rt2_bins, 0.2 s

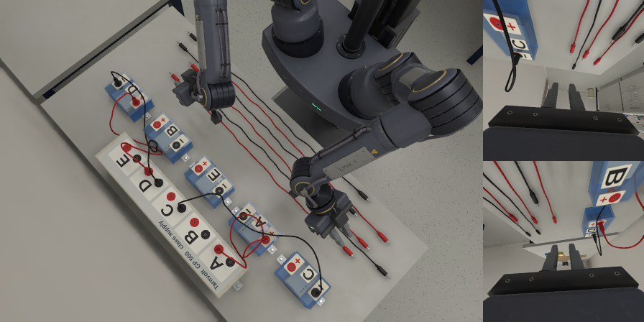R 448 -232 159, -1 -72 -69, 100 -5 5, 21. L 435 373 155, -1 73 -69, -100 -6 -4, 21. Base. Camera 690 268 1131, -20 -21 -96, -73 68 0

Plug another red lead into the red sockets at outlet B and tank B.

0 114 108 106 98 135 135 205 120 120 106 157 136 122 206 128 128 128
